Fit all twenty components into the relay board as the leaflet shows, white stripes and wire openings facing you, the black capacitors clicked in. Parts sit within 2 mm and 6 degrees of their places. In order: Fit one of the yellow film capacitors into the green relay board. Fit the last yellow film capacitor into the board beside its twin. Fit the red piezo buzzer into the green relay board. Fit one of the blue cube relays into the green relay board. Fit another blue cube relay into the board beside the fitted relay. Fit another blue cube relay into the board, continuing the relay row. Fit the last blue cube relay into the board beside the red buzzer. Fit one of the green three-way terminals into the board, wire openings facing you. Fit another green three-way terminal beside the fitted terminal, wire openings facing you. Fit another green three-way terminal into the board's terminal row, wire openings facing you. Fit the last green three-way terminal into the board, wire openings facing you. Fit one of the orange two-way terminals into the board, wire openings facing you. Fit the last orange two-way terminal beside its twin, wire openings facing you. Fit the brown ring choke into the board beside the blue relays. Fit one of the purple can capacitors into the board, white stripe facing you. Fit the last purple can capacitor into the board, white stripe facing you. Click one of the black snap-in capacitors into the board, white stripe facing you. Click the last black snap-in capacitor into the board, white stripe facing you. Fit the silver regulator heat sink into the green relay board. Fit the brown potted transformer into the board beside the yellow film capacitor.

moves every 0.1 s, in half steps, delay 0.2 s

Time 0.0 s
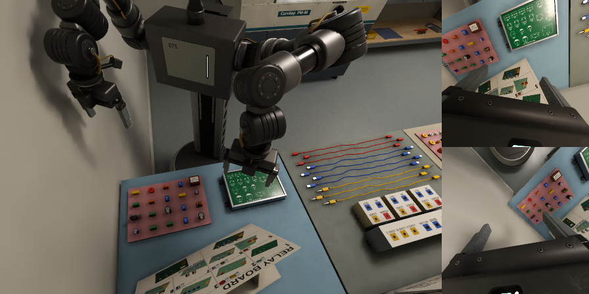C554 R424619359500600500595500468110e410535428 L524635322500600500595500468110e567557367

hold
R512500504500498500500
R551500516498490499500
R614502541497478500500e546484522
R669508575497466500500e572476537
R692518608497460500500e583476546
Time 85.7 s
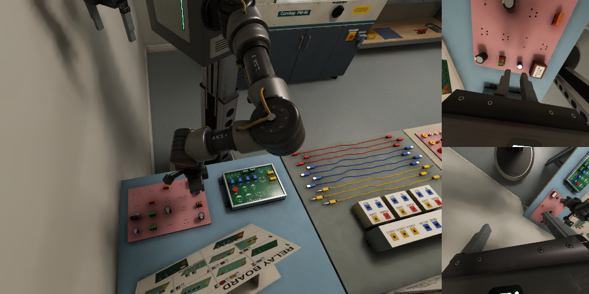C554 R428579405500600500588500452110e420483470 L481685334503600500477500597022e529584323

L400500450
L405502453498500503500
L413506456
L425516463e427508507
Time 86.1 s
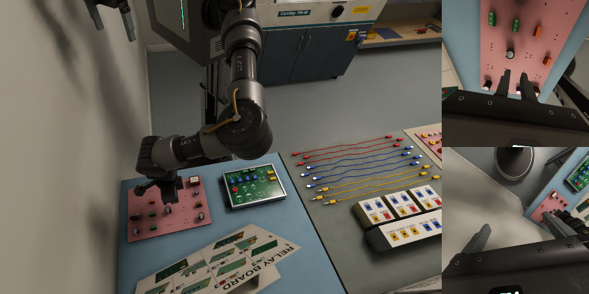C554 R428579405500600500588500452110e420483470 L460685324501600501477500597022e512585322

L437526470499500502500e434512511
L454530478
L471524485
L486514492
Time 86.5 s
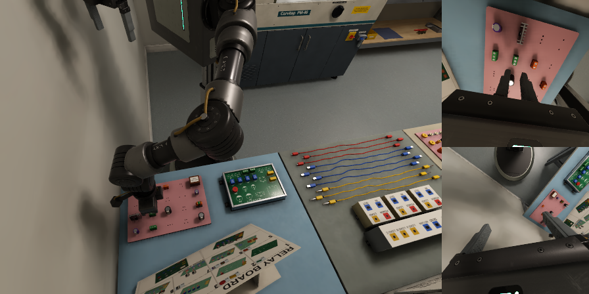C554 R428579405500600500588500452110e420483470 L448689319500600501477500597022e501587323

L495504496499500502500
hold
hold
hold
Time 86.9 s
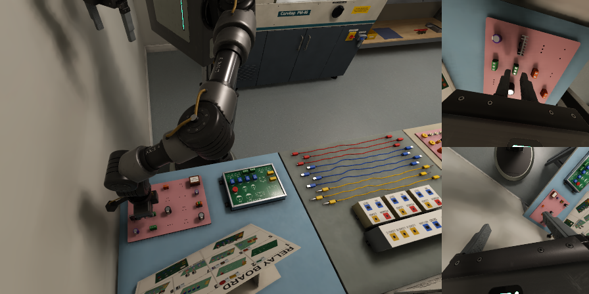C554 R428579405500600500588500452110e420483470 L445691317500600500477500597022e496589325

L500512500
L500524500
L502534501
L502536501
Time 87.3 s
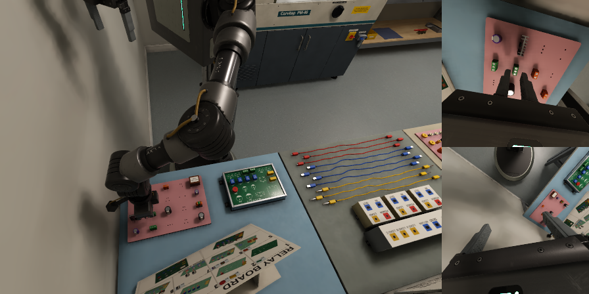C554 R428579405500600500588500452110e420483470 L445694317500600500477500597022e496591325

L502528501
L500516500500500500487
hold
L499502502
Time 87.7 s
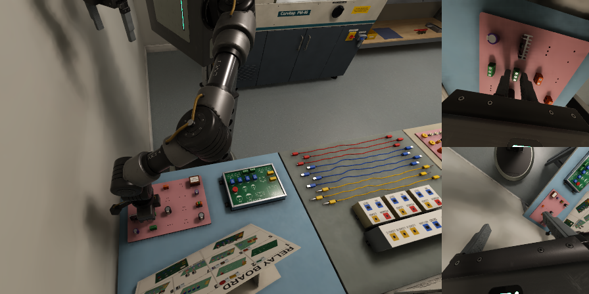C554 R428579405500600500588500452110e420483470 L445699317500600500477500597022e494594326

hold
L500498500
L500484500
L500468500
L506452505500490500500
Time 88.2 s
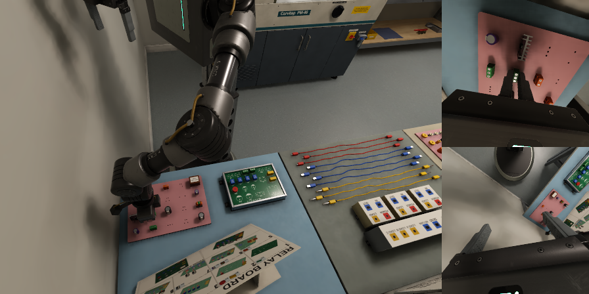C554 R428579405500600500588500452110e420483470 L445700317500600500477500597012e494594327

L520446510500478500500
L537458521500458500500
L557480531500440500500
L577496541501418498500
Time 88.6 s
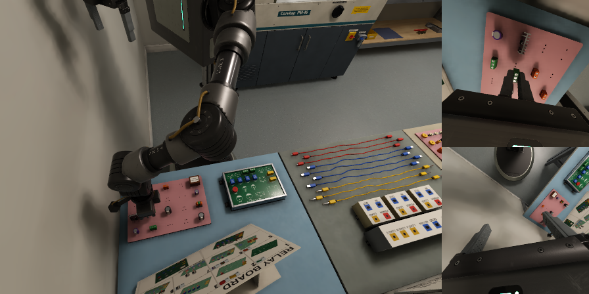C554 R428579405500600500588500452110e420483470 L447691318500600500470500595012e498590324

L587500544500404500500
L594500548500396500500e592502502
L595500550500392500500
L594500551502392501500
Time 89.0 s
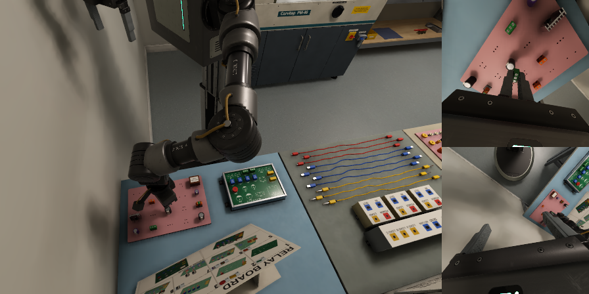C554 R428579405500600500588500452110e420483470 L461689325500600500426500567012e514590323

L594500551503392500500
L594500551501392498500
L595500550501392498500
L595500550500394500500
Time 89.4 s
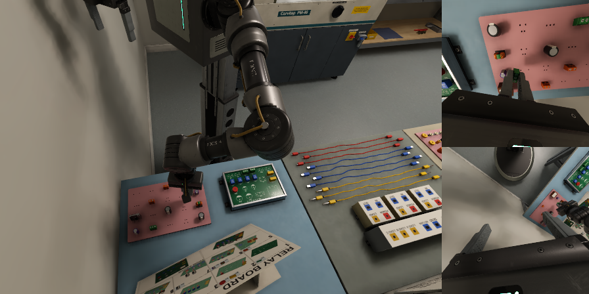C554 R428579405500600500588500452110e420483470 L482688336500600500401500489012e537590326

L595500550500392500500
L594500551500392500500
L593500550502394501500
L589500548502400501500
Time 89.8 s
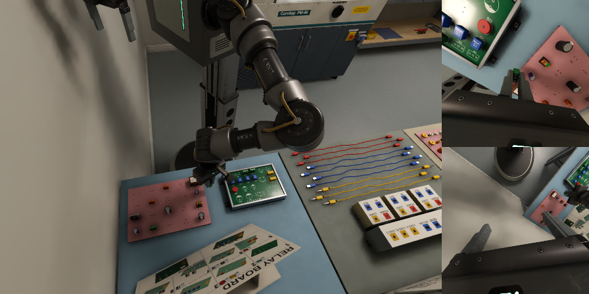C554 R428579405500600500588500452110e420483470 L499689345500600500427500431012e550588330

L580500543500408500500
L565500537500424500500
L551502529501442498500
L534510518503460500500
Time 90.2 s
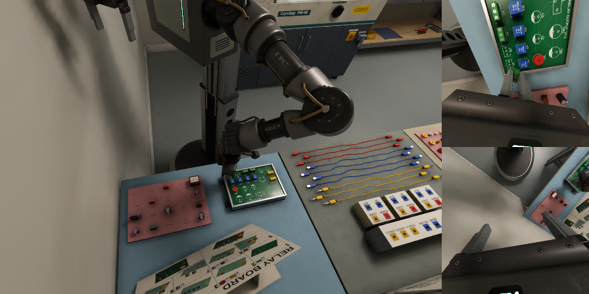C554 R428579405500600500588500452110e420483470 L517689354500600500490499401012e565582336

L522518511502476501500
L511516506500488500500
L504510501
L500506500
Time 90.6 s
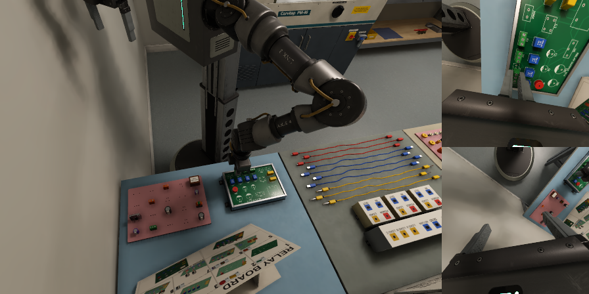C554 R428579405500600500588500452110e420483470 L525691359500600500521500402012e570579339

hold
L499500502
hold
hold
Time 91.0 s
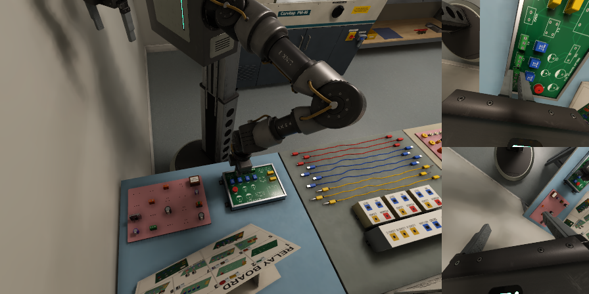C554 R428579405500600500588500452110e420483470 L526692359500600500523500403012e570580339

hold
L498502499
L497506500
L499512502
L500514500
L500510500
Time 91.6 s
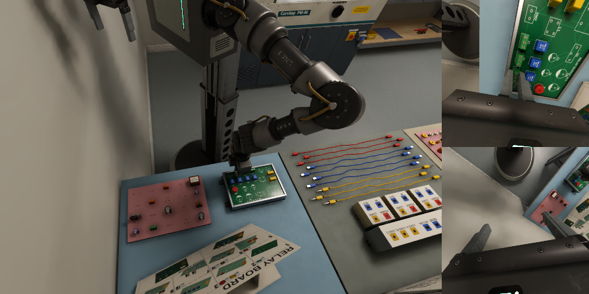C554 R428579405500600500588500452110e420483470 L526693359500600500523500403012e569581339

hold
hold
L500502500500500500510
L500502500500500500504
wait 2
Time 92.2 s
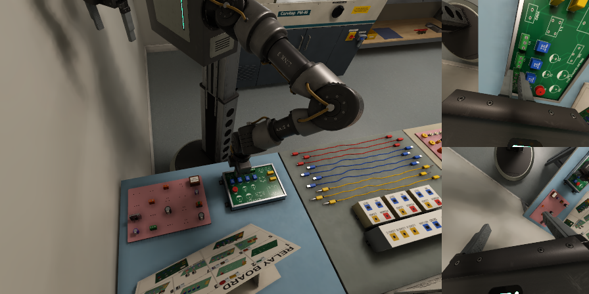C554 R428579405500600500588500452110e420483470 L526694359500600500523500403012e569582339

L500492500
L500478500
L498468499
L496466499
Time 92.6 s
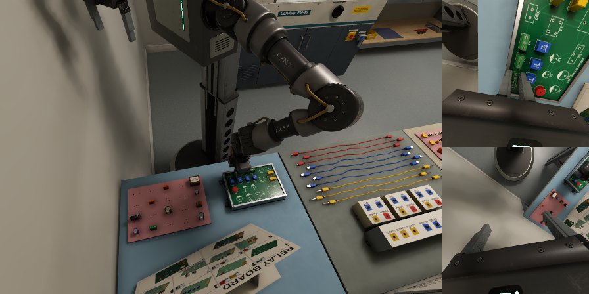C554 R428579405500600500588500452110e420483470 L526694359500600500523500403016e569582339

L486472492500500500506
L472486481
L451496468
L431500453e449524469
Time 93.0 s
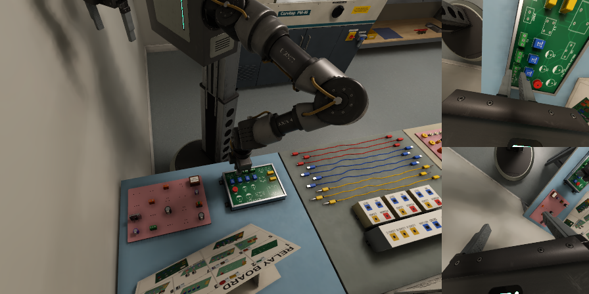C554 R428579405500600500588500452110e420483470 L525688358500600500523500403016e570578339

L416500442
L405500433
L403500432
L403500432
